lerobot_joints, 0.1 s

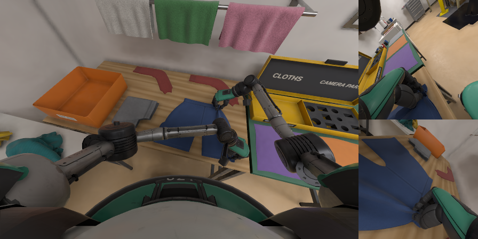R joints 36 25 -21 61 68 -78 -76, 532 -225 17, 0 0 -100, 25 97 0, 1, tips 15 34 124, 22 49 125, 2 50 125, -13 47 121, -27 49 109. L joints 48 -3 -87 80 60 -53 -27, 248 -245 16, 0 0 -100, 25 97 0, 0, tips 11 -38 124, 21 -49 125, 1 -51 125, -12 -47 122, -28 -49 110. Torso joints 331. Base. Head 0 54. Camera 90 0 574, 54 0 -84, 0 -100 0
{"right_j1.pos": 36.2, "right_j2.pos": 25.3, "right_j3.pos": -20.5, "right_j4.pos": 60.7, "right_j5.pos": 67.8, "right_j6.pos": -78.2, "right_j7.pos": -76.1, "right_grip.pos": 1, "right_thumb_x.pos": 15.0, "right_thumb_y.pos": 33.5, "right_thumb_z.pos": 124.4, "right_index_x.pos": 21.7, "right_index_y.pos": 49.3, "right_index_z.pos": 125.4, "right_middle_x.pos": 1.5, "right_middle_y.pos": 49.8, "right_middle_z.pos": 125.3, "right_ring_x.pos": -12.5, "right_ring_y.pos": 47.1, "right_ring_z.pos": 121.3, "right_little_x.pos": -27.2, "right_little_y.pos": 49.0, "right_little_z.pos": 109.3, "left_j1.pos": 47.8, "left_j2.pos": -3.4, "left_j3.pos": -87.5, "left_j4.pos": 79.7, "left_j5.pos": 60.4, "left_j6.pos": -52.6, "left_j7.pos": -26.6, "left_grip.pos": 0, "left_thumb_x.pos": 11.5, "left_thumb_y.pos": -38.2, "left_thumb_z.pos": 123.6, "left_index_x.pos": 21.3, "left_index_y.pos": -48.8, "left_index_z.pos": 125.1, "left_middle_x.pos": 1.4, "left_middle_y.pos": -51.0, "left_middle_z.pos": 124.9, "left_ring_x.pos": -12.5, "left_ring_y.pos": -47.4, "left_ring_z.pos": 122.1, "left_little_x.pos": -28.0, "left_little_y.pos": -49.4, "left_little_z.pos": 109.6, "t1.pos": 330.5, "forward.pos": 0.0, "left.pos": 0.0, "turn_left.pos": 0.0, "pan.pos": 0.1, "tilt.pos": 54.5}

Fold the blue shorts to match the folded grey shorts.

{"right_j1.pos": 36.6, "right_j2.pos": 24.8, "right_j3.pos": -20.8, "right_j4.pos": 59.6, "right_j5.pos": 67.6, "right_j6.pos": -77.8, "right_j7.pos": -76.5, "right_grip.pos": 0, "right_thumb_x.pos": 21.0, "right_thumb_y.pos": 76.6, "right_thumb_z.pos": 101.4, "right_index_x.pos": 17.8, "right_index_y.pos": 25.9, "right_index_z.pos": 113.2, "right_middle_x.pos": 5.4, "right_middle_y.pos": 37.5, "right_middle_z.pos": 118.8, "right_ring_x.pos": -12.5, "right_ring_y.pos": 47.6, "right_ring_z.pos": 122.1, "right_little_x.pos": -27.0, "right_little_y.pos": 49.5, "right_little_z.pos": 109.3, "left_j1.pos": 47.6, "left_j2.pos": -2.8, "left_j3.pos": -87.5, "left_j4.pos": 79.7, "left_j5.pos": 60.6, "left_j6.pos": -52.4, "left_j7.pos": -27.1, "left_grip.pos": 0, "left_thumb_x.pos": 20.8, "left_thumb_y.pos": -77.3, "left_thumb_z.pos": 101.8, "left_index_x.pos": 18.9, "left_index_y.pos": -27.3, "left_index_z.pos": 113.4, "left_middle_x.pos": 4.7, "left_middle_y.pos": -39.1, "left_middle_z.pos": 118.9, "left_ring_x.pos": -12.4, "left_ring_y.pos": -47.0, "left_ring_z.pos": 121.9, "left_little_x.pos": -27.9, "left_little_y.pos": -49.4, "left_little_z.pos": 109.6, "t1.pos": 330.2, "forward.pos": 0.0, "left.pos": 0.0, "turn_left.pos": 0.0, "pan.pos": 0.1, "tilt.pos": 54.5}
